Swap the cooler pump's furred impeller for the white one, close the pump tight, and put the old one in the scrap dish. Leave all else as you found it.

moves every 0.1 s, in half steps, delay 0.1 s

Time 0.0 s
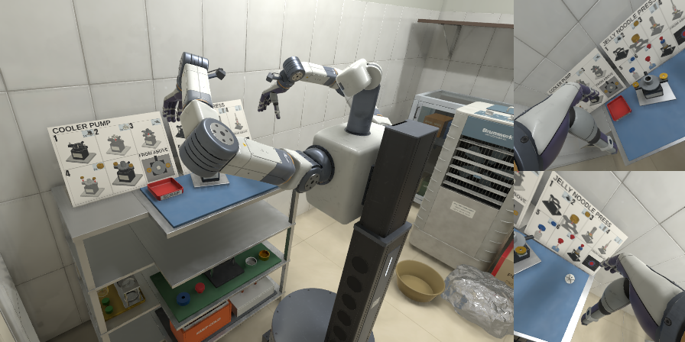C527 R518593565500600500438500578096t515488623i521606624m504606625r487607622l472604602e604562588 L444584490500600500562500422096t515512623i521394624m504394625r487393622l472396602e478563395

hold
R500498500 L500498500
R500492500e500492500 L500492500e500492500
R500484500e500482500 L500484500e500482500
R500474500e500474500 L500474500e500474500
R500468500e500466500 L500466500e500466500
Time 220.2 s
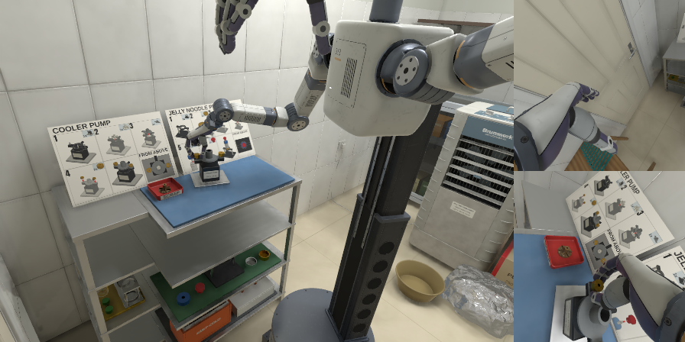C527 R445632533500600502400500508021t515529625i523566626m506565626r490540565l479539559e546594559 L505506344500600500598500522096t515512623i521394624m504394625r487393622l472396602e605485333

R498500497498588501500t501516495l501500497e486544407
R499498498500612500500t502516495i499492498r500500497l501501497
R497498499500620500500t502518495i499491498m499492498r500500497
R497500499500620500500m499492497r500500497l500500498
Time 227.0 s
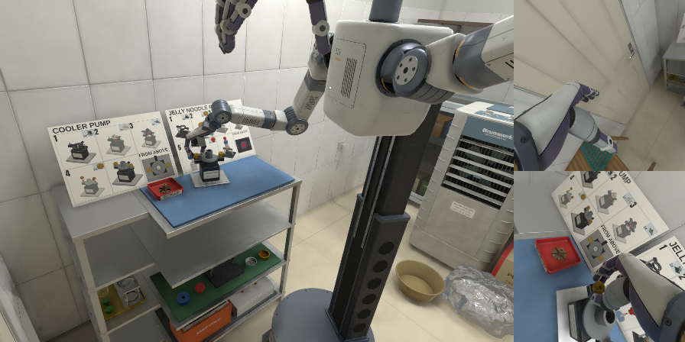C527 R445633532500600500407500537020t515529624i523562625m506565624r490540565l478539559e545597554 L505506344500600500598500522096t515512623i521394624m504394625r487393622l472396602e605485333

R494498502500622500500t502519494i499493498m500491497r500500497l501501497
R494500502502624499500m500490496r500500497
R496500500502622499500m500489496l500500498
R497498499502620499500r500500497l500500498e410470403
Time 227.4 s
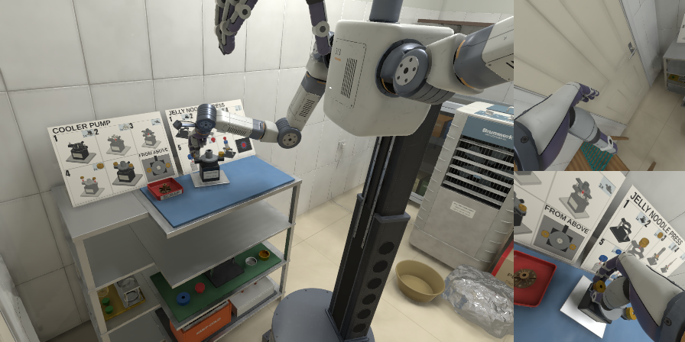C527 R444633532500600500464500593016t514531624i523560624m506565625r490540561l479540555e535602529 L505506344500600500598500522096t515512623i521394624m504394625r487393622l472396602e605485333

R499498498502614499500l500500498
R500498496502594499500
R498498494501556497500t503516495r500501498l500501498
hold
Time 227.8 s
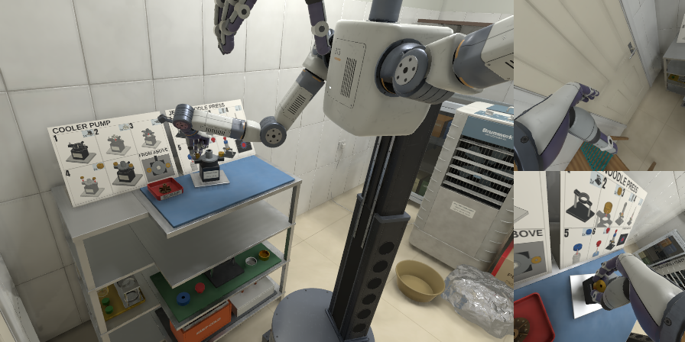C527 R444633532500600500533500594016t514532623i523561625m507566625r490540559l478540553e519596513 L504506344500600500598500522096t515512623i521394624m504394625r487393622l472396602e605485333

Rt503514496m499487495r500501498
hold
R500500493500500500500t502511497i499494498m499489496r500501499l500501499
R498500494500472500500t501505499i500497500m500495499
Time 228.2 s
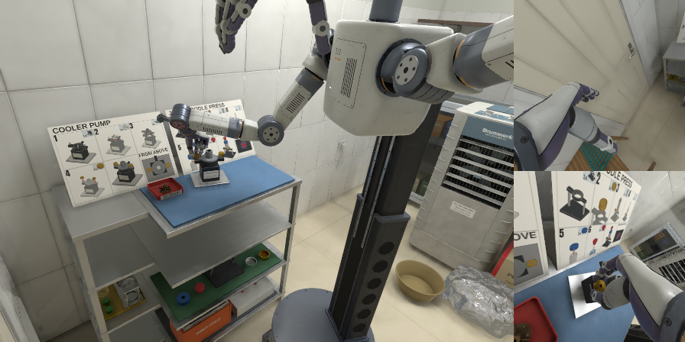C527 R444633532501600500536499593016t515533624i523562625m506567625r490541557l478541552e516594512 L505506344500600500598500522096t515512623i521394624m504394625r487393622l472396602e605485333

R500500496498436501500t499499500i500501500m501501500r500500501l500500501
R500500496498406501500t499497500i500502500m501503500l500499501e574540564
R501500497500390500500t500497500i500503500
R502500499500382500500i500502500
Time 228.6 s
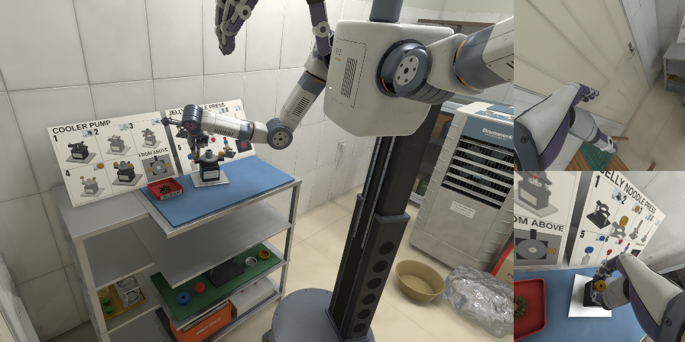C527 R444633531500600500489500599021t515531624i523564625m507570626r490541558l478541552e525599518 L505506344500600500598500522096t515512623i521394624m504394625r487393622l472396602e605485333

R501500502500382500500m500501500e578508612
R502500503498382501500t500497500i500502500m500499500r500500502l500500502
R502500503498382501500t500499501i500498501m499496500r500499508l501498508
R500500504498388501500t499499500i500498500m499494499r500499508l501498507
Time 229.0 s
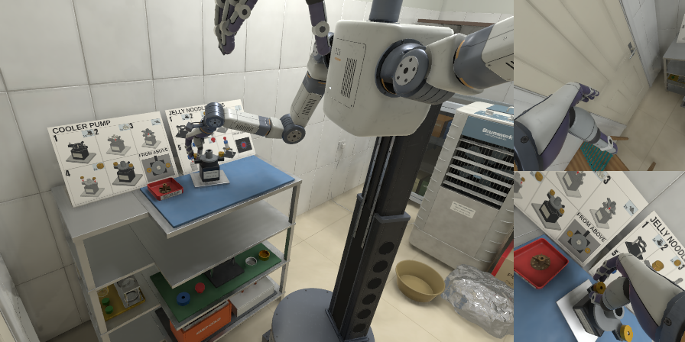C527 R444633531501600501418500557025t515528624i523566625m507570626r490541559l478541553e540601540 L505506344500600500598500522096t515512623i521394624m504394625r487393622l472396602e605485333

R499498506498400501500i500499500m500497500
R499498506498460501500t500505499i500499499m500499499r500500501
R497500507498536501500t500513497i500496499m500497499r500500498l500501498e496514472
R496502500498590501500t501520494i499493497m500494497r500500497l501500497
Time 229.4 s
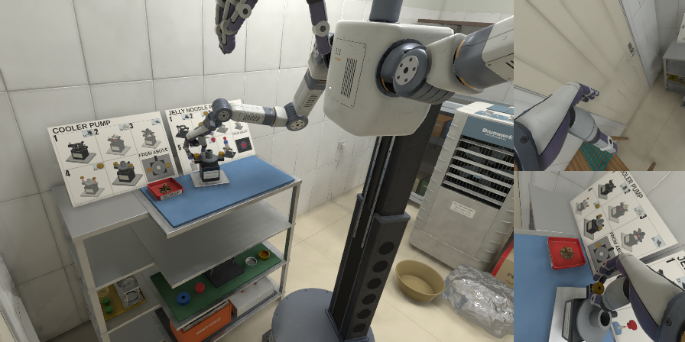C527 R444633532500600501401500514023t516527624i523564625m506565625r490540566l478539559e545594559 L505506344500600500598500522096t515512623i521394624m504394625r487393622l472396602e605485333

R496498500500612500500t501520494i499493498m500494498r500500497l501501497
R493498500500620500500t502520494i499494498m500493497r500500497l501501498
R494500502500622500500m499491497r500500497l501500498
R494498502502624499500r500500497l500500498e420492385
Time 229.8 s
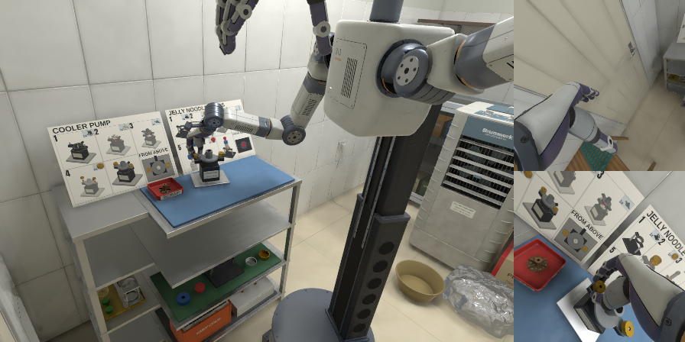C527 R444633532500600500437500578017t514531624i523560624m506565625r490540562l479540556e540602538 L505506344500600500598500522096t515512623i521394624m504394625r487393622l472396602e605485333

R496498500502624499500t504518495r500500497l500500498
R497498499502618499500m500490496l500500498
R496498498502606499500t503514496i499495499m500491497r500500498
R498500497502544499500t501505498i500498499m500496498r500501500
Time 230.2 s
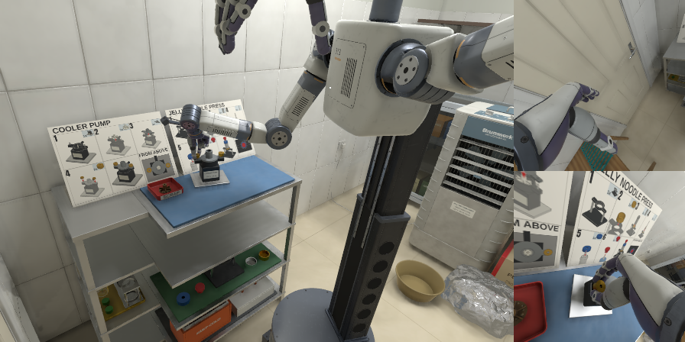C527 R444633532500600500514500599016t515532624i523561624m506566625r490540559l479540553e524598517 L505506344500600500598500522096t515512623i521394624m504394625r487393622l472396602e605485333

R498500497502468499500t499498500i500500499m500499500r500500501l500500501
R501500497500412500500t499495500i500502499m500501499e565534561
R502498499500390500500i500502500m500501500
R503500501500384500500
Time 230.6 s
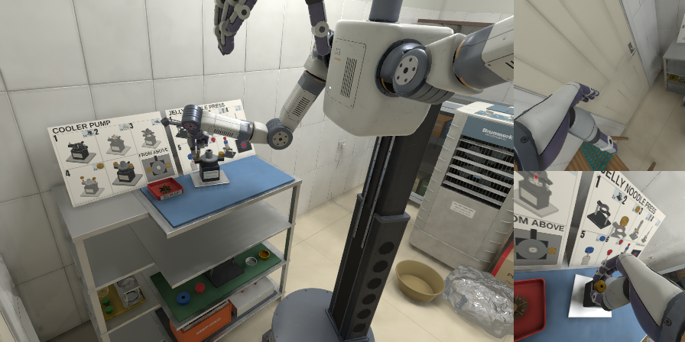C527 R443633532500600500488500599021t514529624i524563624m505569625r491540559l479540554e525599518 L505506344500600500598500522096t515512623i521394624m504394625r487393622l472396602e605485333

R501500502500382500500e577510610
R501500502498382501500t501498501i500502501m500499500r500500502l500500502
R501500502498382501500t501502501i500501501m501497500r499500507l500499506
R500500504498388501500t501499500i500499501m501495500e536458628
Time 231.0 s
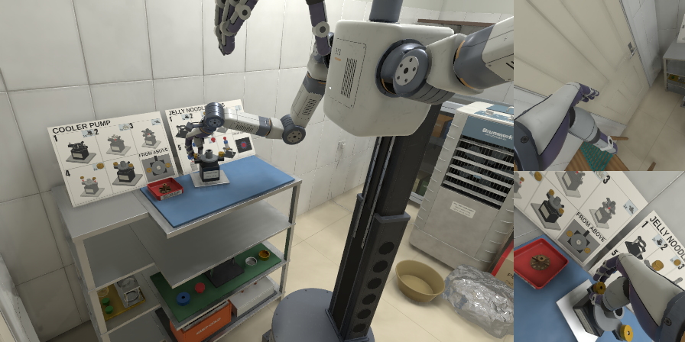C527 R444633531500600501419500558025t514527624i524565625m505568625r491540561l478540555e540602539 L505506344500600500598500522096t515512623i521394624m504394625r487393622l472396602e605485333

R499498506498398501500t501502500i500501501m501499500
R499498506498458501500t500508498i500498499m500498499r500501500l501500499
R496500505498534501500t500516496i499495498m500496498r500500497l501500497
R497502502498590501500t501521493i499492497m499493497
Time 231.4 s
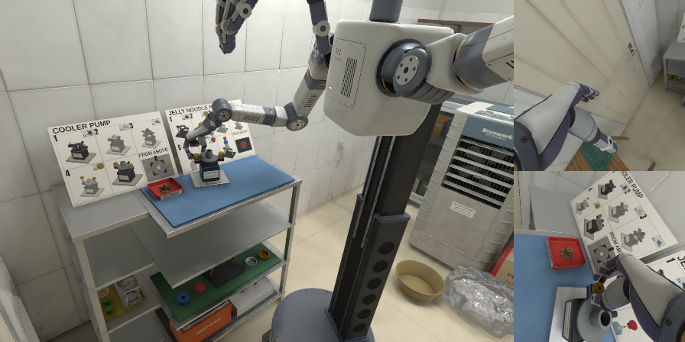C527 R444633532500600501401500513022t516527624i524564625m506565625r490540566l479539559e545594559 L505506344500600500598500522096t515512623i521394624m504394625r487393622l472396602e605485333

R494498502500612500500r500500497l501500497
R494498502500622500500t501519494i499495499m500493497r500500497e446528371
R494500502500624500500t501517495m500491497l501501498e429506389
R495498503500624500500r500500497l500500498e414488410
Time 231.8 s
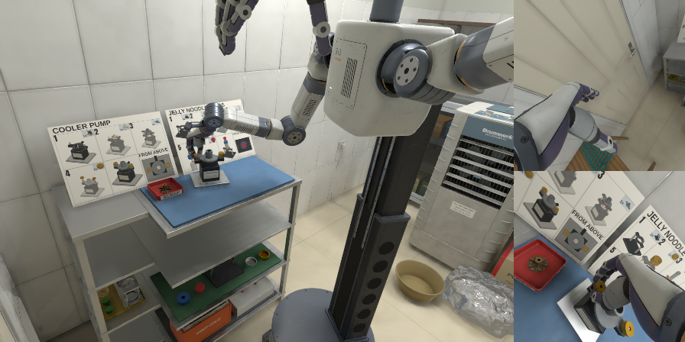C527 R444633531500600500437500578016t515531623i523560624m506565625r490540562l479539556e540602537 L505506344500600500598500522096t515512623i521394624m504394625r487393622l472396602e605485333

R497498502502622499500l500500498
R497498499502618499500
R496498498502606499500t502514496m500491497r500500498l500500498
R498498497502544499500t501505499i500498500m500496499r500500499l500501500
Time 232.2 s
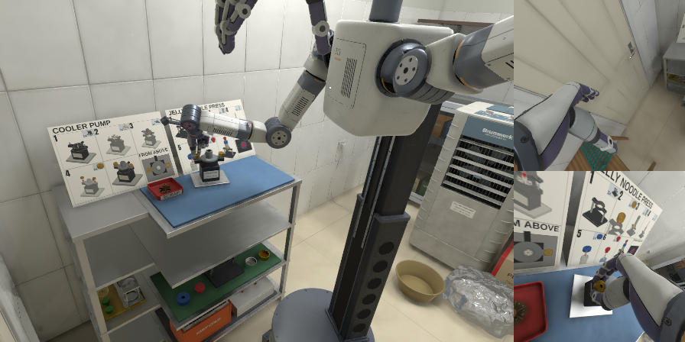C527 R444633532500600500514500599016t515532623i523561624m506566625r490540559l479539553e524598519 L505506344500600500598500522096t515512623i521394624m504394625r487393622l472396602e605485333

R500498496502470499500t500498500i500500499m500499500r500500501l500500501
R502500499500414500500t500495500i500502499m500501499
R502500499500392500500i500502500
R502500499500384500500
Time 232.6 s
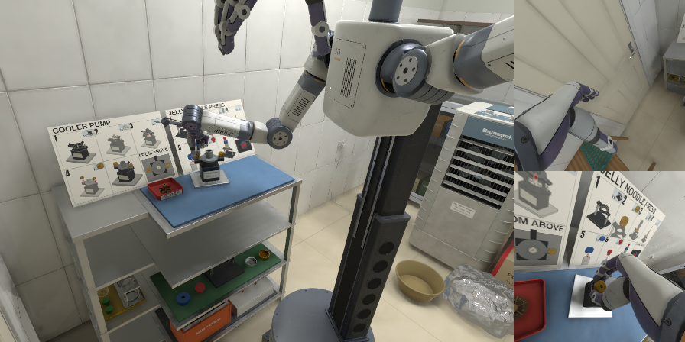C527 R443633532500600500489500599021t515530623i523562624m506568625r490540560l478539554e525599519 L505506344500600500598500522096t515512623i521394624m504394625r487393622l472396602e605485333

R503500501500380500500e576508613
R502500503500382500500t500498500i500502500m500499500r500500502l500500502
R500500504500382500500t500501501i500500501m500498501r500500506l501500506
R500500504498386501500t499498501m500496501e536454628
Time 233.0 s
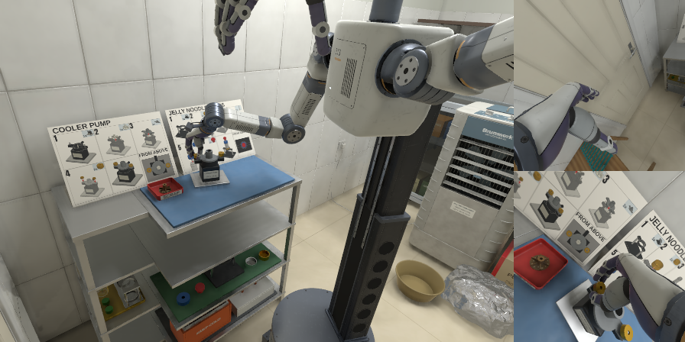C527 R444633531500600501419500558024t516527623i523564625m506568625r490540561l478539555e540601540 L505506344500600500598500522096t515512623i521394624m504394625r487393622l472396602e605485333

R500498504498398501500t499498501m500496501
R499498506498460501500t500503499i500500499m500499499r500501501l500500501
R498500504497534499500t500511498i500497499m500498498r500501498l500500498
R496502500497590499500t501519495i499494498m500495497r500500497
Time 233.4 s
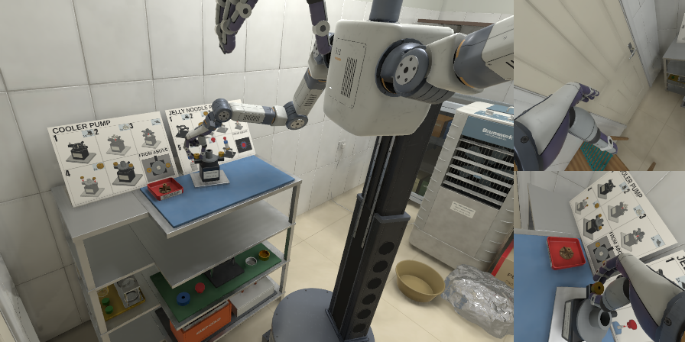C527 R444633532500600501401500514023t515526624i523564625m506565625r490540566l479539560e545593560 L505506344500600500598500522096t515512623i521394624m504394625r487393622l472396602e605485332

R494500499500612500500t502520494i499493498m500494497r500500497l501500497
R494500499501620502500t503520494i499493498m500492497r500500497l501500497
R494500502501622502500r500500497e433512379
R494500502502622499500t504518495m500491497r500500497l500500498
